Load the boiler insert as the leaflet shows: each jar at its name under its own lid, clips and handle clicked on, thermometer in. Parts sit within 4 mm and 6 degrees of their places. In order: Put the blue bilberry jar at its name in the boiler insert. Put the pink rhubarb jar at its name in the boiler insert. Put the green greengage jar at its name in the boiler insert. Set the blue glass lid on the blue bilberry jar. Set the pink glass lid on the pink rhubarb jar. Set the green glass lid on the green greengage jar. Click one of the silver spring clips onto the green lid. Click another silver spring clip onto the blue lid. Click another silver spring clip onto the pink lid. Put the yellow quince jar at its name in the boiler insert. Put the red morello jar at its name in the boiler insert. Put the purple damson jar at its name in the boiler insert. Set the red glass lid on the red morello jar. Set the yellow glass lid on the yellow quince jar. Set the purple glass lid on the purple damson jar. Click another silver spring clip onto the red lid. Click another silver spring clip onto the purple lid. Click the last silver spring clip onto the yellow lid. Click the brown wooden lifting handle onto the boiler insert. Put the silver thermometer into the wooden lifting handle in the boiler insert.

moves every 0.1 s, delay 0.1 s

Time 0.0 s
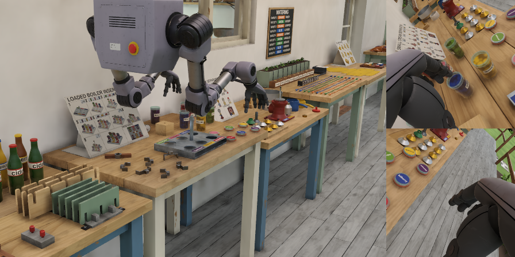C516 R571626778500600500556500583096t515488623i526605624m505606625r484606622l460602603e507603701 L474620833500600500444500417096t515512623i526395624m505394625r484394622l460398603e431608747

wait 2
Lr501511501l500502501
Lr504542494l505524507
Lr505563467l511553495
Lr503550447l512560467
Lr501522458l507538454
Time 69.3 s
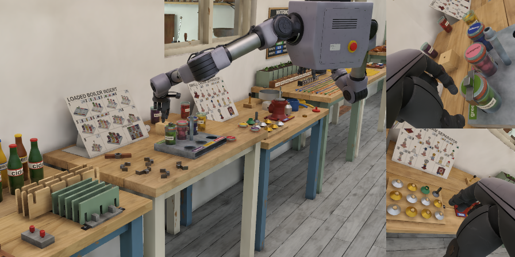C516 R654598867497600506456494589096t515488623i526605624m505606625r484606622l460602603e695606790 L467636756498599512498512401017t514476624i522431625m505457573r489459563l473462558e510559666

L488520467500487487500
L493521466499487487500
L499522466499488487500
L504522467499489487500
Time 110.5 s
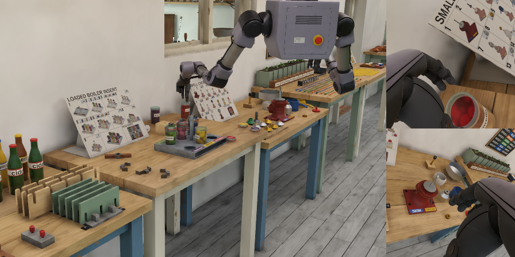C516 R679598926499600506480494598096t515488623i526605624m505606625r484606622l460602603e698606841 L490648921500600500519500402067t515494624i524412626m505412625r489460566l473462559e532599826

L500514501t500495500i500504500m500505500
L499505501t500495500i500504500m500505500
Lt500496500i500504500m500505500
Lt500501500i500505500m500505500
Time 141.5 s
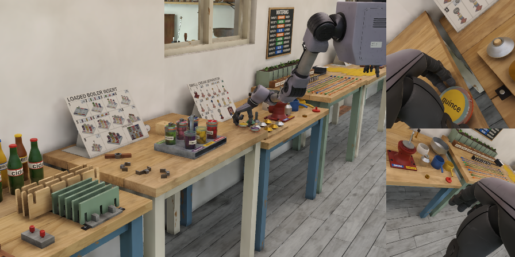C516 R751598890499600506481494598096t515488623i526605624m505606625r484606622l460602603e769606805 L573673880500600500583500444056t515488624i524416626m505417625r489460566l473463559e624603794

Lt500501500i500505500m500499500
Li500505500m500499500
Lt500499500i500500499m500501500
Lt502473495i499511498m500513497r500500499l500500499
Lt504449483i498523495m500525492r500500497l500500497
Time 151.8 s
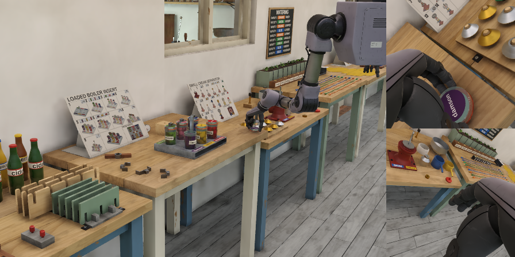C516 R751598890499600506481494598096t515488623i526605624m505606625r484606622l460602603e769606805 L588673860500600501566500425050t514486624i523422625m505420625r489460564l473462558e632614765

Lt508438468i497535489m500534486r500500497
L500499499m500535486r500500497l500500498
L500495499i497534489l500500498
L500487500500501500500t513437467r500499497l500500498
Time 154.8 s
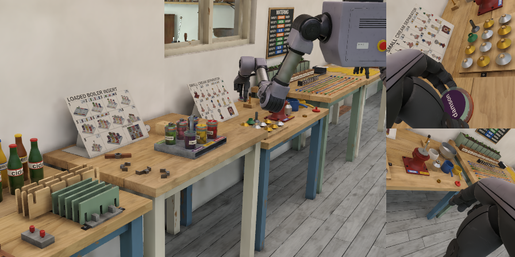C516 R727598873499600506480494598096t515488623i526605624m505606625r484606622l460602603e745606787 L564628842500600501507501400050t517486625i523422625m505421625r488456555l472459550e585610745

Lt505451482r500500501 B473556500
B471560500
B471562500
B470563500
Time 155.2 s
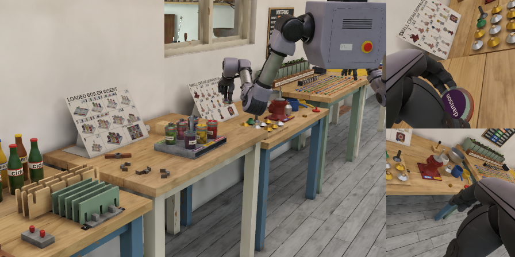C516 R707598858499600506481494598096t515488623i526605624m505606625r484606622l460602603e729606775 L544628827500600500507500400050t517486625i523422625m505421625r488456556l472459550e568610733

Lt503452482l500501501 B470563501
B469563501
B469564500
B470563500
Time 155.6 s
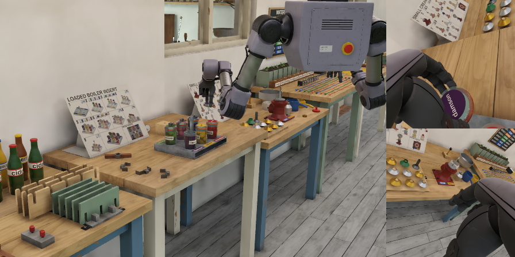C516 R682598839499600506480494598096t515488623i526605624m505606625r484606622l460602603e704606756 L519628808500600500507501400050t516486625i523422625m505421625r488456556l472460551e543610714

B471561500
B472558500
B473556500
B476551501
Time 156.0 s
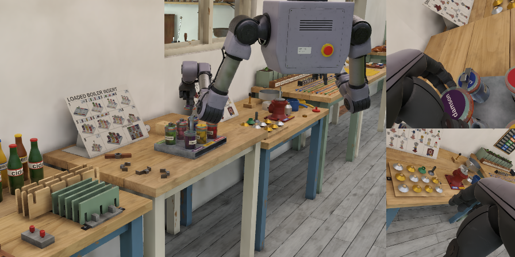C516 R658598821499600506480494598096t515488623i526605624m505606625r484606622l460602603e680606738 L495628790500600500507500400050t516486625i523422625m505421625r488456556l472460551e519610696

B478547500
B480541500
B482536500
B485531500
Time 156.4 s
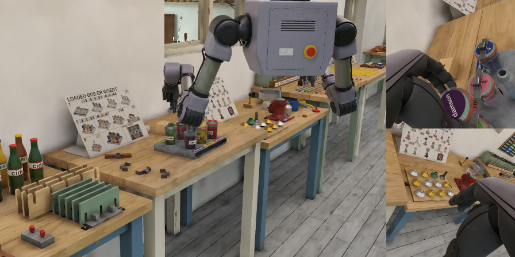C516 R641599808499600506480494598096t515488623i526605624m505606625r484606622l460602603e661606724 L478628777500600500507500400050t516486625i523422625m505421625r488456556l472460551e501610682

B488525500
B492518500
B495512500
B497506500
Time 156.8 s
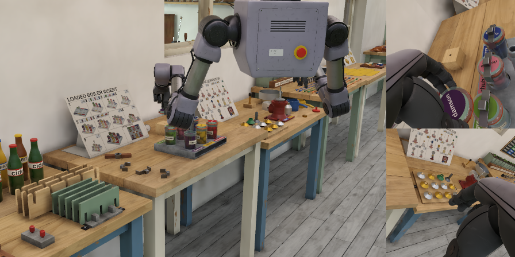C516 R632599801499600506480494598096t515488623i526605624m505606625r484606622l460602603e651606717 L469628770500600500507501400050t516486625i523422625m505421625r488456556l472460551e490610674

hold
hold
Lt503452482
hold
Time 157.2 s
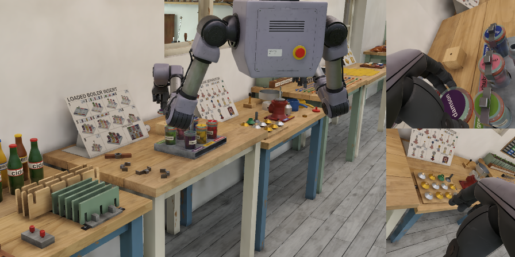C516 R631598801499600506480494598096t515488623i526605624m505606625r484606622l460602603e650606716 L468628770500600501507501400050t516486625i523422625m505421625r488456556l472460551e489610673

hold
hold
L511505496500507500500
L522511491500513500500
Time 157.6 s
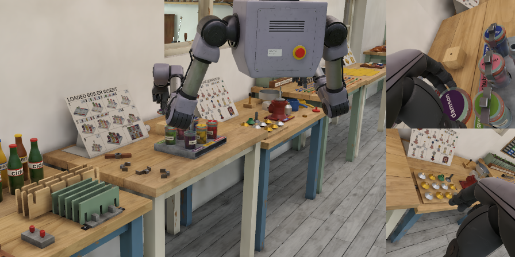C516 R631598801499600506480494598096t515488623i526605624m505606625r484606622l460602603e650606716 L469628770499600501506501400050t512486624i523422625m505420625r488456556l472460551e489610673

L526514489500515500500t508452482m500526492
L526513490500516500500
L526513490500516500500
L525512490500515499500
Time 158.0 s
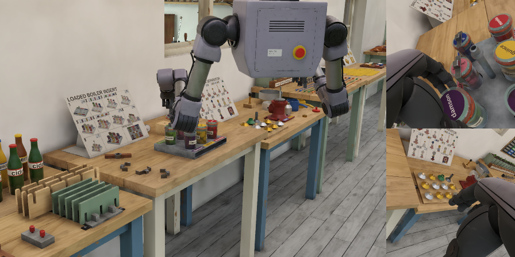C516 R631598801499600506480494598096t515488623i526605624m505606625r484606622l460602603e650606716 L480634765499600501482500402050t514486624i523422625m505420625r488456556l472460551e494612669

L525513489499515499500
L525513490499516500500t507449480i498526493m500527491
L527513489500516500500t507452482i498525494m500525492
L525512490500515500500t507449480i498526493m500527491
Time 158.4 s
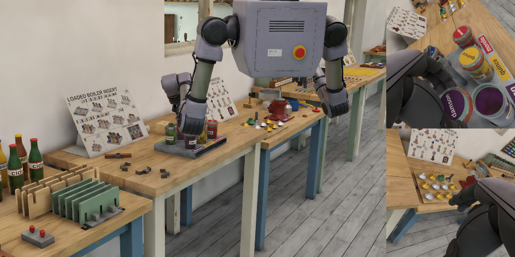C516 R631598801499600506480494598096t515488623i526605624m505606625r484606622l460602603e650606716 L491640760499600500460500408050t514486624i523422625m505420625r488456556l472460551e501614666

L521510492500513499500t507452482i498525494m500525492
L515507494500509499500
L507504496
L503501499
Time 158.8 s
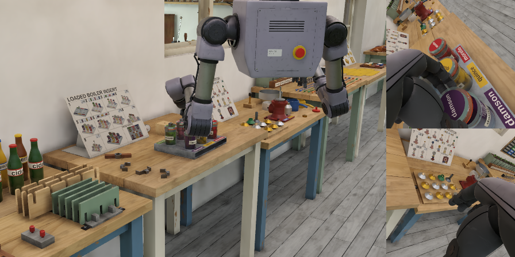C516 R631598801499600506480494598096t515488623i526605624m505606625r484606622l460602603e650606716 L499644757500600501445500416050t515486624i523422625m505420625r488456556l472460551e507615664

hold
hold
L500505500
L500510500
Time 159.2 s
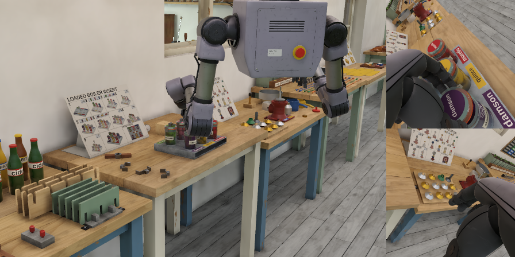C516 R631598801499600506480494598096t515488623i526605624m505606625r484606622l460602603e650606716 L500644757500600501445500416050t515486624i523422625m505420625r488456556l472460551e508615664

L500511500500501499500
L500508500
L500505500500500500500
hold
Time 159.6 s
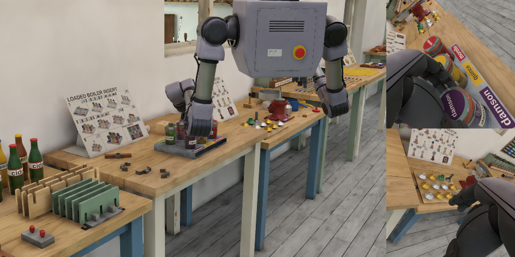C516 R631598801499600506480494598096t515488623i526605624m505606625r484606622l460602603e650606716 L500648757501600500444501417050t515486624i523422625m505420625r488456556l472460551e508615663

Lt507447477i498528492m500528490
Lt508442472i497531490m500531488
Lt506451482i498525494m500525492
L500501499t502482497i499509499m500509498
Lt500501500i500499500m500500501
L500501500m500499500
L500500500t501500500i500499500
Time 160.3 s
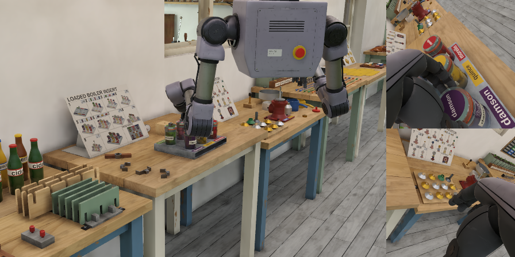C516 R631598801499600506480494598096t515488623i526605624m505606625r484606622l460602603e650606716 L500648757501600500445501417052t515488624i523421626m505420626r488456556l472460551e508615663

Lt500499500i500499500m500499500
L500498500t500501500i500497500m500497500
L500491500t500505500i501493500m500493500r500501503l500501502
L500482498500499501500t500507500i501491500m500491500r500501505l501502505
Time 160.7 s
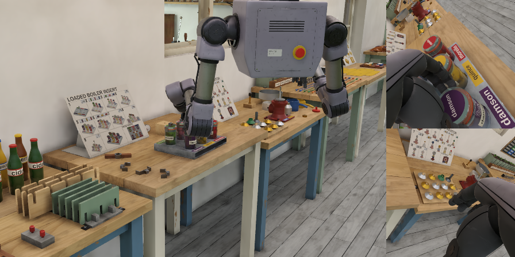C516 R631598801499600506480494598096t515488623i526605624m505606625r484606622l460602603e650606716 L500648757501600500445501417056t515490624i524419625m505418626r488456556l472460551e508615663

L497475488501495505500t500507500i501490500m500490500r500501505l501502506
L494473476503492509500t500504500i501495500m500495499r500501505l500501505
L491487464504490511500t500501500i500499500m500499499r500501504l500500503
L488503458504489512500i500502500m500502500r500502504l500500502
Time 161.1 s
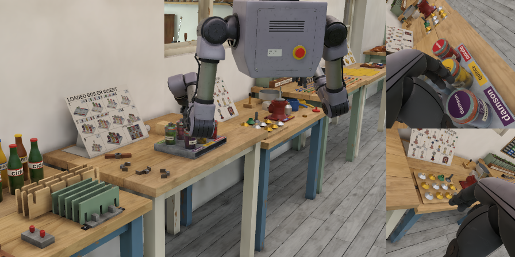C516 R631598801498600506480494598096t515488623i526605624m505606625r484606622l460602603e650606716 L498638752493600503450499413074t515497624i525408626m505407626r488458562l473462557e511615659

L487514455504489512500i500502500m500502500
L488520456503490512500m500503500
L489524458503490512500t500499500i500501500m500502500
L490528462504490512500
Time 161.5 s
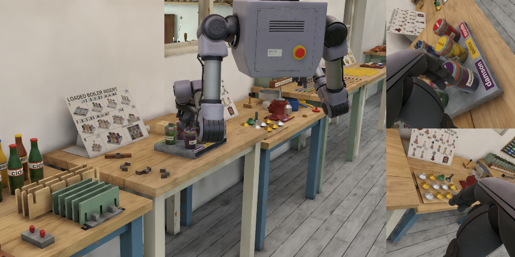C516 R631598801498600506480494598096t515488623i526605624m505606625r484606622l460602603e650606716 L492642733475597506465497406072t515497624i524410626m505409625r489460565l473462559e520612635

L491531469504490511500
L493533476503491510500
L497530486503493509500
L500524493502495507500
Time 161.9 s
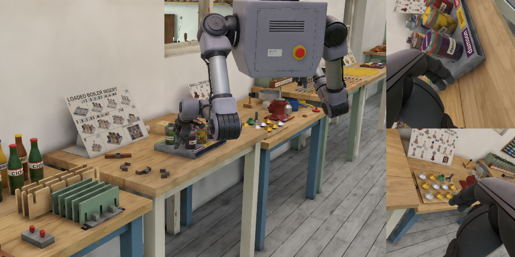C516 R631598801498600506480494598096t515488623i526605624m505606625r484606622l460602603e650606716 L487654719459591506480498402071t515496624i524411626m505410625r489460566l473462559e531604619

L500514498501497504500
L500505500
hold
hold
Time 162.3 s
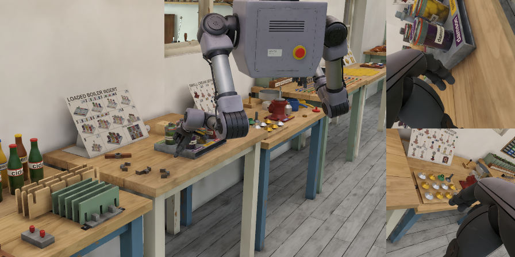C516 R631598801499600506480494598096t515488623i526605624m505606625r484606622l460602603e650606716 L487661717453588506485499401071t515496624i524411626m505411625r489460566l473462559e536602619

hold
hold
hold
L500500501
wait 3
Li500499500m500501500
Lt500504501i500495501m500513497
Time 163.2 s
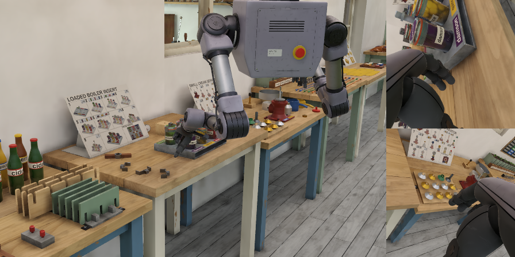C516 R631598801499600506480494598096t515488623i526605624m505606625r484606622l460602603e650606716 L487661718453588506485499401071t515496624i524411626m505411625r489460566l473462559e536603619

Lt500510500i501490500m500534481
Lt500514499i501488499m500540463
Lt501512498i501490498m500530459
Lm500512472
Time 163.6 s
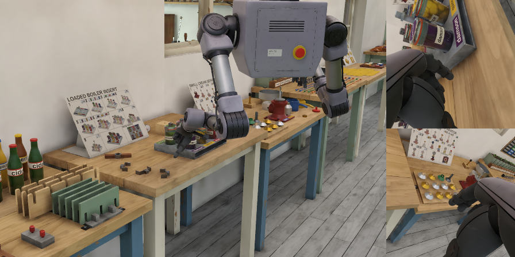C516 R631598801499600506480494598096t515488623i526605624m505606625r484606622l460602603e650606716 L487661718453588506485499401069t514508624i526399625m505450597r489460566l473462559e536603619

hold
Lm500501494
Lm500500496
L495501496501498502500t500497501i499508501
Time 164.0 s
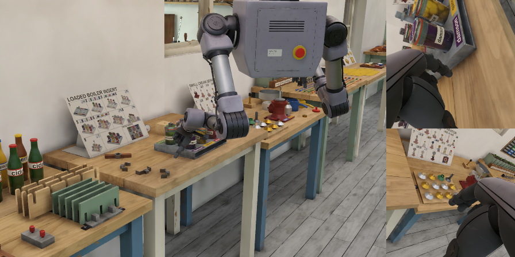C516 R631598801499600506480494598096t515488623i526605624m505606625r484606622l460602603e650606716 L487661718453588506485499401072t515512623i526395624m505457576r489460566l473462559e536603619

L487501490502494506500t500493501i499512501
L484501486503492509500t500490501i499513501
L485501487503492508500t500489500i499511500
L488501489503494507500t500490500i499510500
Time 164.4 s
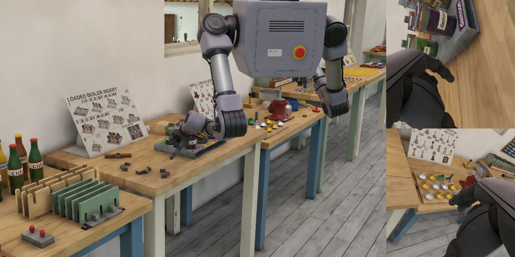C516 R631598801499600506480494598096t515488623i526605624m505606625r484606622l460602603e650606716 L481661713445583504494501400056t515504624i525408626m505456574r489460566l473462559e534601616

L489500489502495507500t499490500i499510500
L491500489502495506500t499489500i499510500
L493501488502494506500t500489500i499511500
L495501486502494506500t500489500i499511500
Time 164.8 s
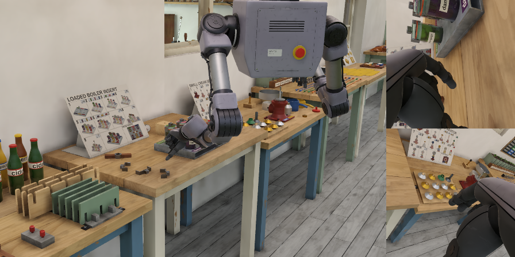C516 R631598801498600506480494598096t515488623i526605624m505606625r484606622l460602603e650606716 L476661707436577501503504400034t515489624i523423626m505456574r489460566l473462559e529598610

L498501486503494506500t500490500i499505500
L500501483503494507500t500492500i500504500
L503501481503493508500t500498500i499507499
L506503479503492509500t502479495i498526492m500500497r500500498l500500498
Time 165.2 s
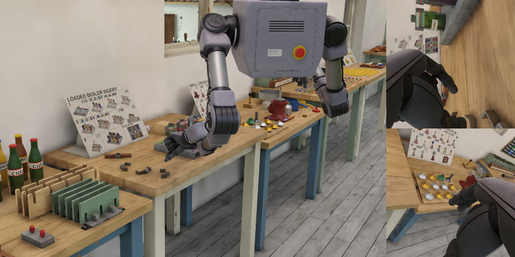C516 R631598801499600506480494598096t515488623i526605624m505606625r484606622l460602603e650606716 L476661701429571498511508401021t515479624i523430626m505456574r489460566l473462559e527596607

L508506477503491510500t500499500i500499500m500501500r500500501l500500501
L507510480504491510500t500497500i500497501m500500501r500500501l500500501
L505514487504492509500t499508502i501485504
L503512495502495506500
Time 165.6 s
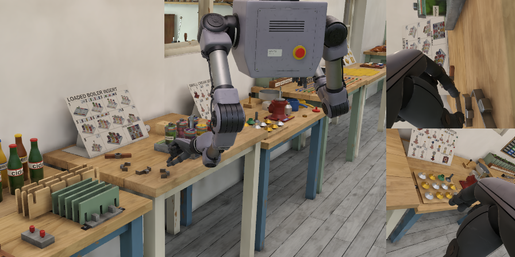C516 R631598801499600506480494598096t515488623i526605624m505606625r484606622l460602603e650606716 L478664692420560492522516404012t515473624i522436625m505457574r489460566l473462560e531593605

hold
Li500499500
hold
L500500500
hold
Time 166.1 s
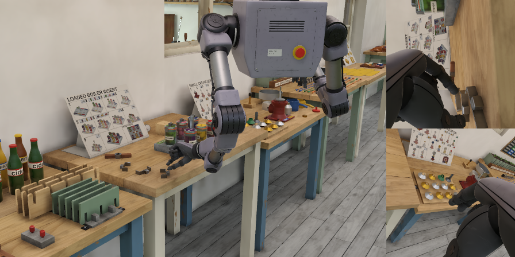C516 R631598801499600506480494598096t515488623i526605624m505606625r484606622l460602603e650606716 L479666691419557490524518405018t515477624i522431626m505456575r489460566l473462560e532595607

hold
L500512500501499500500t500496500i499504500
L499523501t500495500i499505500
L499519501500499500500t500495500i499505500
L500510500t500495500i499506500
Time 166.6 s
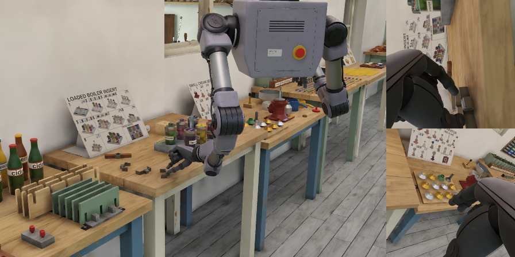C516 R631598801499600506480494598096t515488623i526605624m505606625r484606622l460602603e650606716 L479671691419557490525519405014t515474624i522434626m505456575r489460566l473462560e531597610

Lt500496500i499505500
Lt500496500i499506500
Lt500496500i499506500
Lt501497499i500504498m500500499
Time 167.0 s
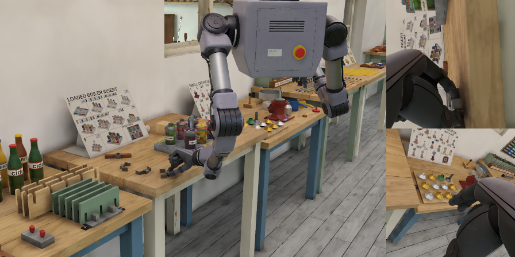C516 R631598801499600506480494598096t515488623i526605624m505606625r484606622l460602603e650606716 L479674691419557489526518405007t515469625i522439626m505456575r489460566l473462560e530598611

Lt501492497i499508496m500500497r500500498l500500498
L500501500t501488496i499511495r500500497
Li499510496m500500497l500500497
Lt502489497m500500497r500500497
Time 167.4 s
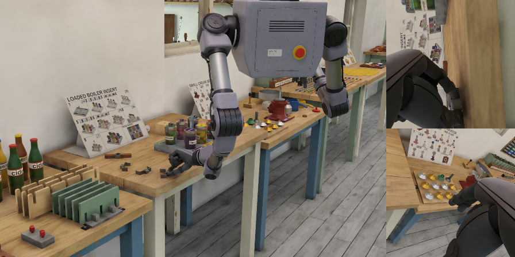C516 R631598801499600506480494598096t515488623i526605624m505606625r484606622l460602603e650606716 L479674691419557489526518405005t514469624i521441625m505456572r489460564l473462558e530598611

Lm500500497r500500497l500500498
L500499500m500500497l500500498
L500494500m500500497r500500497l500500498
L500487501500500499500
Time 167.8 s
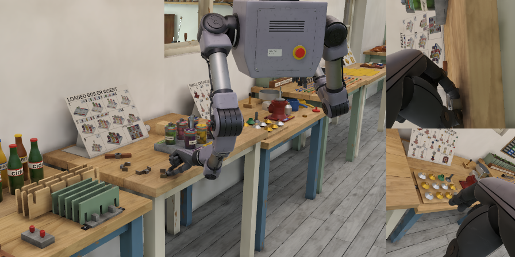C516 R631598801499600506480494598096t515488623i526605624m505606625r484606622l460602603e650606716 L479674691419557489526518405005t514468624i521441625m505456569r489460561l473462556e530598611

L498477506499502495500m500500497r500499497l500499498
L497469513498503492500
L496470518498503491500t503489497m500500497r500499498l500499498
L496476520498503491500
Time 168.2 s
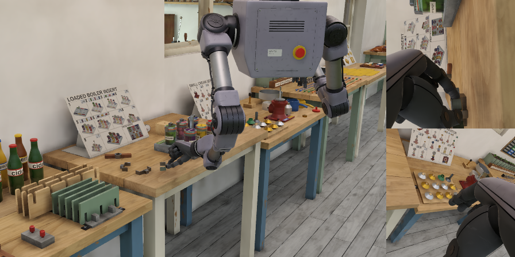C516 R631599801498600506480494598096t515488623i526605624m505606625r484606622l460602603e650606716 L478665694423563490525515404005t514468624i521441625m505456565r488459558l473461553e532595608

L496481521498503493500
L496484521499503494500m500499499r500499499l500499499
L496485521499502494500
L495486521498502494500
